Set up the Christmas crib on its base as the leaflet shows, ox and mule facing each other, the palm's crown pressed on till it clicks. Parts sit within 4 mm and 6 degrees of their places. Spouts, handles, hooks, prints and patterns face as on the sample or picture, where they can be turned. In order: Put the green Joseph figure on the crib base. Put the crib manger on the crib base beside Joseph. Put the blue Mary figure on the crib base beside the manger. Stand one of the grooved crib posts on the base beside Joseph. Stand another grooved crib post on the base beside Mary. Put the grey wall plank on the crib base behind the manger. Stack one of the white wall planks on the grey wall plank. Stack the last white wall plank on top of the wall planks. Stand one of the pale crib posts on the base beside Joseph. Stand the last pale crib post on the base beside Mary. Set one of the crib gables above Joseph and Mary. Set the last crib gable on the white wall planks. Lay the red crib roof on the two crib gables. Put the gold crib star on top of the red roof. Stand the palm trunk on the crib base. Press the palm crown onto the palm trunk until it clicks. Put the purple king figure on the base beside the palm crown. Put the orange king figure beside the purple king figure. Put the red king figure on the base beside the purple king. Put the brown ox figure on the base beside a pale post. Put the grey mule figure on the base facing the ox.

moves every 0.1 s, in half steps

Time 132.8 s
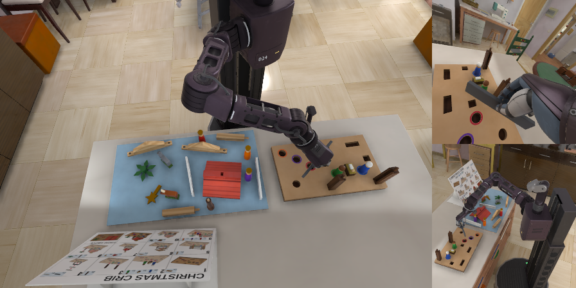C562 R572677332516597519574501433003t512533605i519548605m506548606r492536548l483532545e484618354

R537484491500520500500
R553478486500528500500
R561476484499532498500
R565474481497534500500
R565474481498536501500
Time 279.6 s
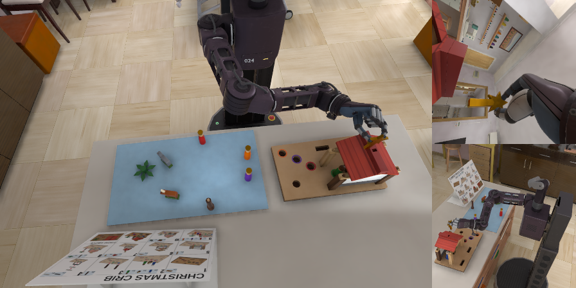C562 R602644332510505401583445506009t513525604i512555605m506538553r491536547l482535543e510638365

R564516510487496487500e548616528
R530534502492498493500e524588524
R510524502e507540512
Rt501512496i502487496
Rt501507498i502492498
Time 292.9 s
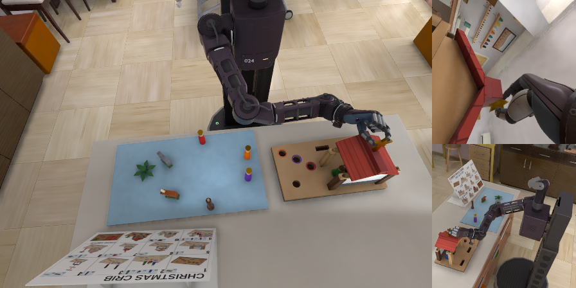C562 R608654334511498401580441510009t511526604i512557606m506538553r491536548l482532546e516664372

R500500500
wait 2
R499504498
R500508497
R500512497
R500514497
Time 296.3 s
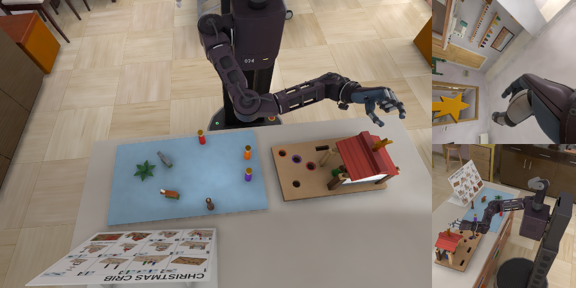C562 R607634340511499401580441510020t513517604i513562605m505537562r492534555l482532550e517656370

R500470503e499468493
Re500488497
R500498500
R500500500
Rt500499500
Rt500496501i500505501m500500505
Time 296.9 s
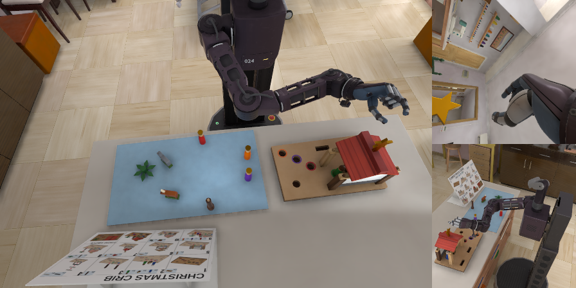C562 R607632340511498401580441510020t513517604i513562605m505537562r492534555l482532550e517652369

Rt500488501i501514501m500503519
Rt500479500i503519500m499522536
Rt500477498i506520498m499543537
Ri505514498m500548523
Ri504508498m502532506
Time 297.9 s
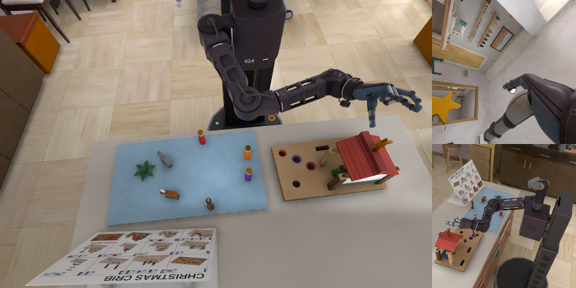C562 R607632340511498401580441510081t512490603i519586605m506590605r492534555l482532550e517652369

R446516487515498509500t500516501i501490500m500488500e442490480
R418524478523498512500t500515501m500489500e415484474
R407526474528498513500t500512500m500489500e404484477
R403528473531498513500t500513500i500493499m500488500e399488483
R402528474533500515500t500513500i500489500m500488500e397488490
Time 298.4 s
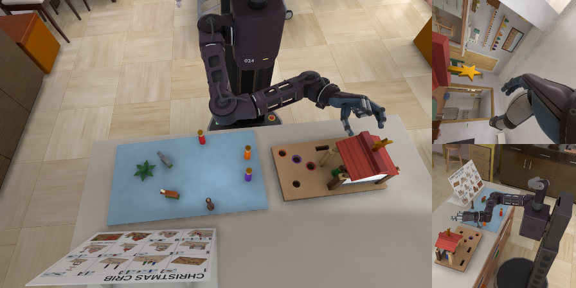C562 R587639334512520403586449500052t512510605i520574605m505573606r492534555l482532550e496649363

R401530472534500514500t500505500i500489500m500488500e401484498
R403530473533502512500t500503500i500490500m500495500e403482504
R403530473534502511500t500502500m500494500e405478510
R402528471536502510500t500502499i500499499m500498499e410476516
R404528470536504507500t501508498i499497499m500495498r500500499l500501499e409476522
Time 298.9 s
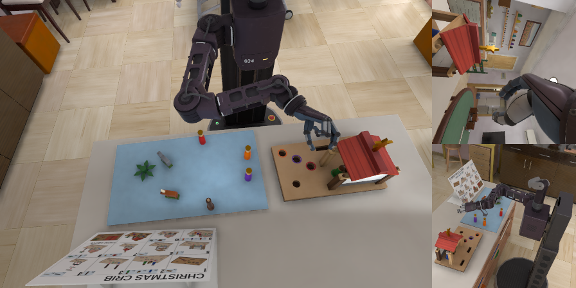C562 R562648326508549413591461486031t512518605i520561605m505561605r492534555l482532550e471645364

R404530470536504507500t500502500i500497500m500498500r500499500l500501500
R406528473536506507500t501508499i500494500m500496500r500500499l500501499
R406528473538506506500t501512497i499492499m500494499r500500497l500500498
R407528470538508503500t500497500i500502500m500501500r500500501l500500501
R407530470538508503500r500500501l500500501
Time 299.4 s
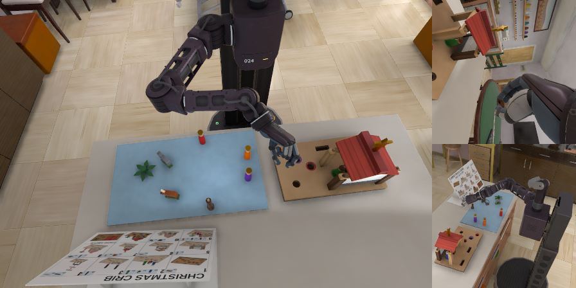C562 R536656318501575433591473470014t514528602i519554604m505556604r492534554l482533548e451639372

R408530472537508501500
R411528472538508500500
R411530472537510498500
R411530472536512497500
R411530472536512497500
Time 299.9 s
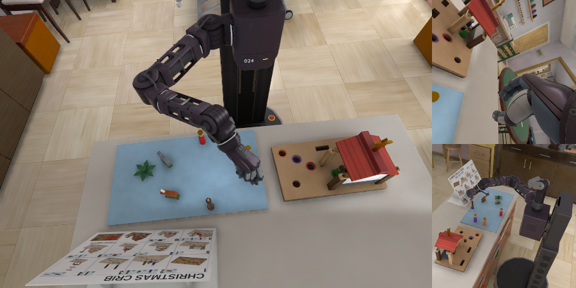C562 R512665310497592461588485456028t513519604i520560605m505560605r492534555l482533550e441638378

R413530472536512497500e489500506
R413530472535512495500e495500504
R415532474533514494500
R422540476531512493500
R435546480526510494500
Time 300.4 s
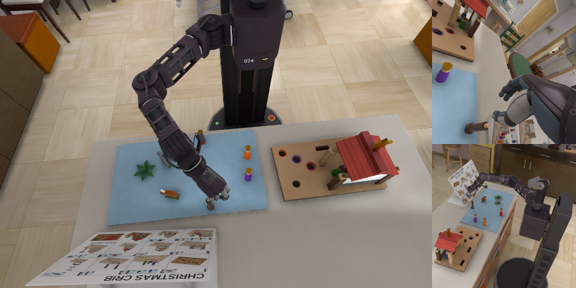C562 R489674304499600492582496443028t513519604i520560605m505560605r492534555l482533550e441639378

R459546487517508496500
R483542495
R497526500
R501508502
hold
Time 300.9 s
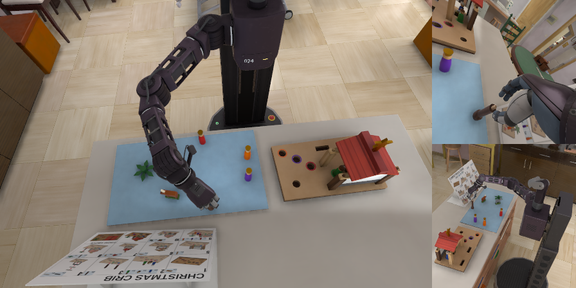C562 R484683302501600500580499440028t513519604i520560605m505560605r492534555l482533550e443643377

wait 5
R503498503
hold
hold
hold
R501516502
R501532502501502502500
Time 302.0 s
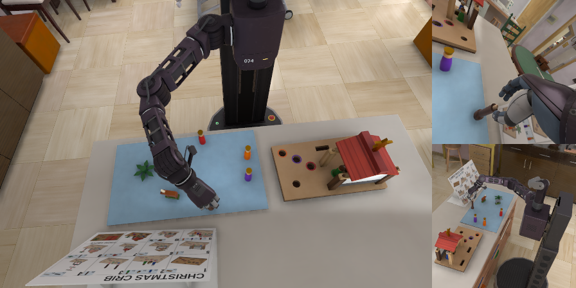C562 R484684302500600499580499440028t513519604i520560605m505560605r492534555l482533550e443644377

R501544502
R501544502
R501538502
R501528502
hold
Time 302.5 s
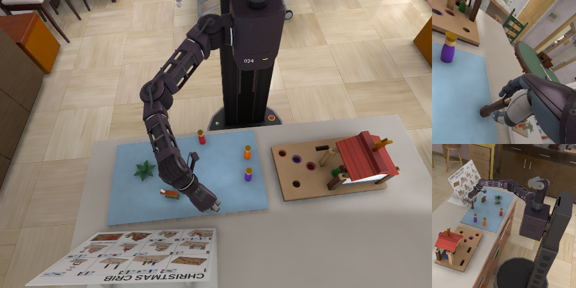C562 R483695302500600500580500440028t513519604i520560605m505560605r492534555l482533550e444648377

R503504503
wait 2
Rt500504500i500496500m500496500
hold
Ri500496500m500496500
Rt500503500i500496500m500496500
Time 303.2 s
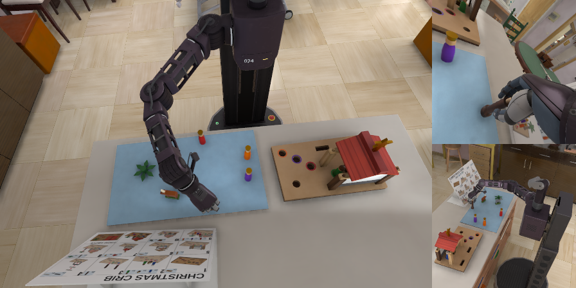C562 R484695302500600500580500440021t513523604i520556605m505556605r492534555l482533550e444649377

R501498502i500496500m500496500
Rt500503500i500496500m500496500
Ri500495500m500496500
Rt500503500i500495500m500496500
Rt500498500i500495500m500495500
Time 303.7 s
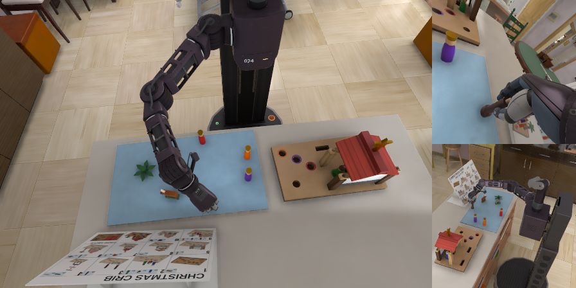C562 R484695302500600500580500440014t513525604i520550606m505551605r492534555l482533550e444649377

Rt500503499i500499499m500499499
Rt501510497i499497498m500498498r500500498l501500499
Rt501518495i499496498m499496498l501500498
R501494502i499494498m499494497r500500497
R504472502i498492497l500500498
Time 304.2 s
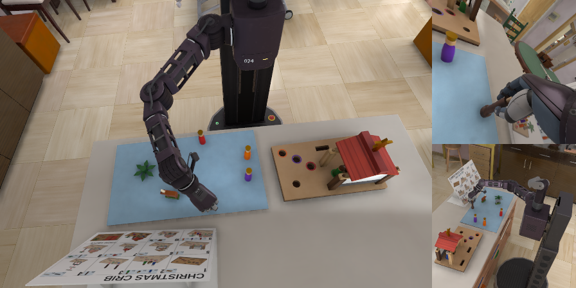C562 R484694302500600500580500440010t513527604i520550605m505550605r492534553l482533548e444649377

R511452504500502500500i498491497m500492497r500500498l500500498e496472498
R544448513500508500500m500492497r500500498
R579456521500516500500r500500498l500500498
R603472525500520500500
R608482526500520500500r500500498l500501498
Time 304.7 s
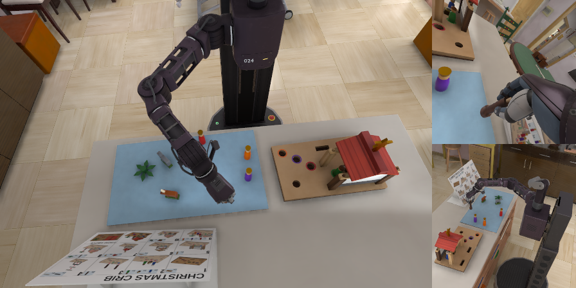C562 R500684306500600500573500431010t513527604i520550605m505550605r492534550l482533545e444643376

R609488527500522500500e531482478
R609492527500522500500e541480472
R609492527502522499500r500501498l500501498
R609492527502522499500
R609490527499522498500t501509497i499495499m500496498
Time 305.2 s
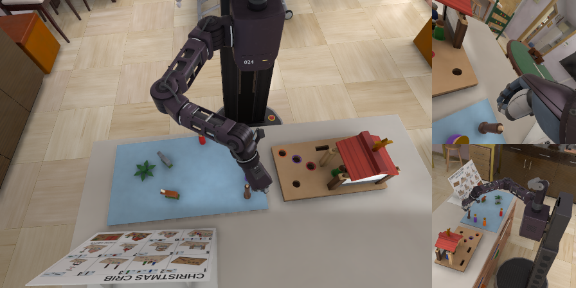C562 R528682313500600501558501418000t513537601i519544603m505543602r492535547l482535543e456639369

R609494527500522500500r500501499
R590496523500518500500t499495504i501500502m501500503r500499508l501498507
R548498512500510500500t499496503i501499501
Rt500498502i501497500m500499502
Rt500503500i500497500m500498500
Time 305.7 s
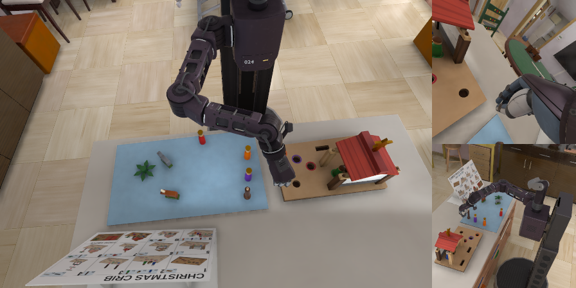C562 R542682317500600501549501413000t513533604i520543605m505543605r492534555l483533549e469638365

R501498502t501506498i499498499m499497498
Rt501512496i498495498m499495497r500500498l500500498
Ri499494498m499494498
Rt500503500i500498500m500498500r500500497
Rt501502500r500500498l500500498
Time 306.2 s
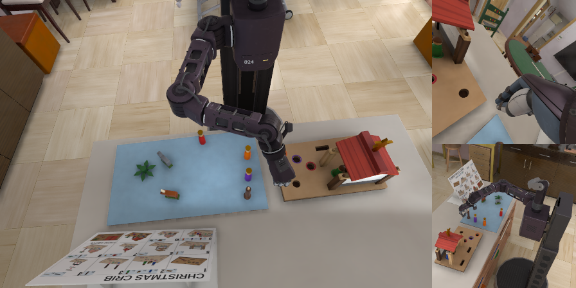C562 R542681317500600501549501413000t512536604i520542606m505541605r492534553l482533548e469638364

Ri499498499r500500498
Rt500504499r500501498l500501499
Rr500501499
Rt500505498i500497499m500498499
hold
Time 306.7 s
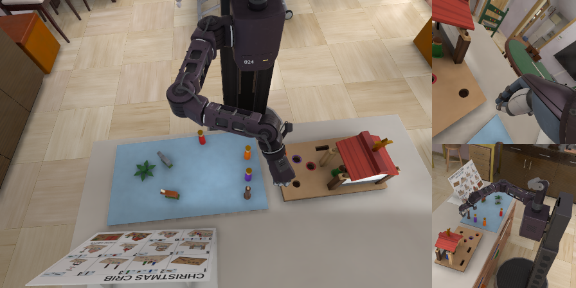C562 R542681317500600501549501413000t513536604i520542605m505542605r492534551l482534546e469638364

Ri499497499
hold
hold
R479494499500502500500t500503499i500499499m500499499
R452486495500506500500t500496500i501506500m500506500r500500502l500500501
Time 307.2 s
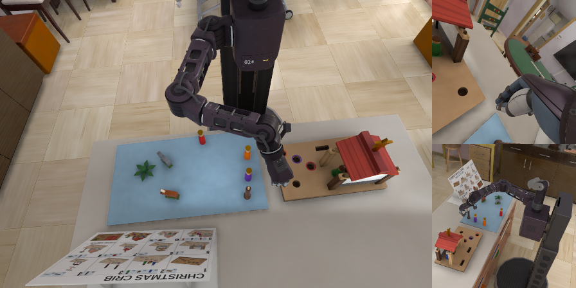C562 R541681317500600501549501413000t513535604i520542605m505542605r492534551l482534546e467638365

R424480489498508501500t500487501i501513501m500515501r499500503
R411478485498510501500t500484500i500516500m500517500l500500501
R408486484500510500500t500487500i500513500r500500502l500500501
R417498487500510500500i499507500r500500502l500500501e443500528
R447518491l500500501e463506517
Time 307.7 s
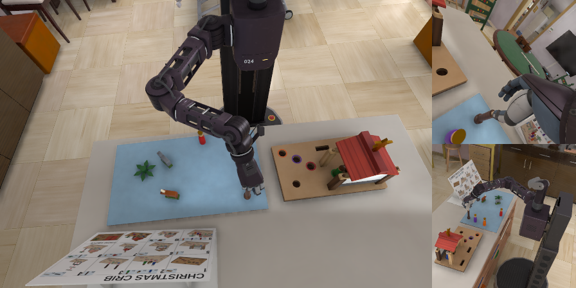C562 R519678312500600500542500409027t512520604i520559605m505559605r492534554l482534548e453637371

R478530498l500500501e483512508
R496526501e494512502
hold
hold
R503500503
R503504503l500499501
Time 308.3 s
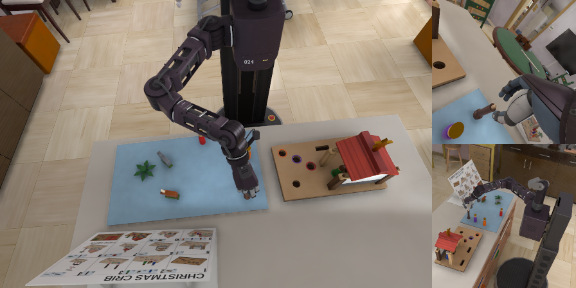C562 R516682312500600500541500409028t513519604i520560606m505560605r491534555l482534549e451639372

R504518502500502500500
R503532500
R503544500l501500501
R501546502
R503540503
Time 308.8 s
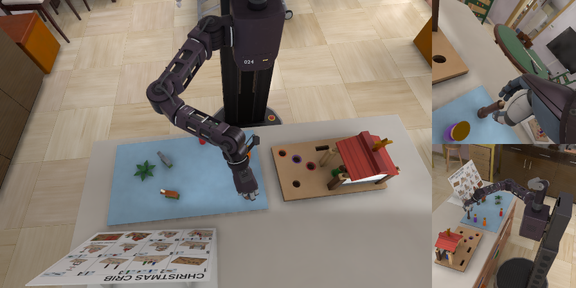C562 R516691312500600500540500408028t513519604i520560606m505560605r491534555l482533550e451643372

R503530503
R501516502
R501504502
hold
hold
Rt500505500i500493499m500496500
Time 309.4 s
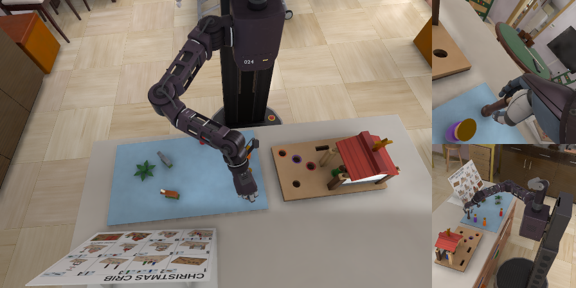C562 R516695312500600500540500408028t513519604i520560606m505560605r491534555l482533550e451645372

hold
Rm500496500
Rt500504500i500496500m500496500
Rt500503500i500496500m500496500
Rt500504500m500496500
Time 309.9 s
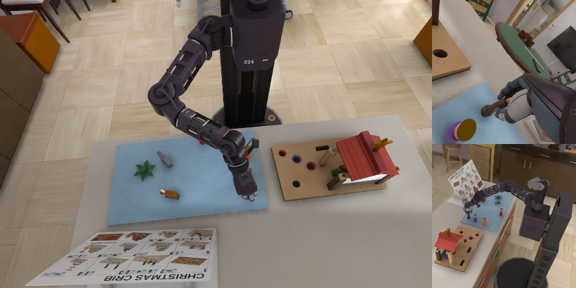C562 R516695312500600500540500408016t513524604i520552605m505554605r491534555l482533550e451645372

Rt500504500m500495500
Rt500499500i500501500m500495500
Rt500504498i500498499m500499499
Rt501511497i499495499m500497498r500500498l500500498
Ri499496499m500498498
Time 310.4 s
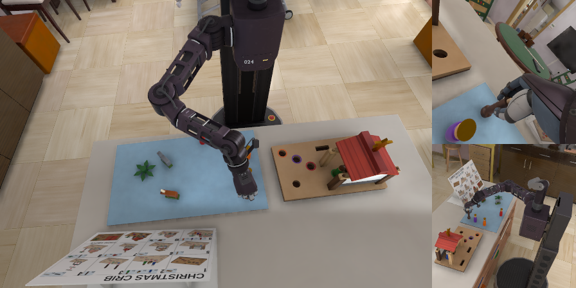C562 R516695312500600500540500408012t513526604i520550605m505552605r491534555l482533550e451645372

Ri499496499m500496498r500500497
R503484500t501510497i499495498m500495498l501500498
R504460502m500494498r500500498
R526446507499502498500r500500498l501500498
R564450515t501511496r500500498l500500498
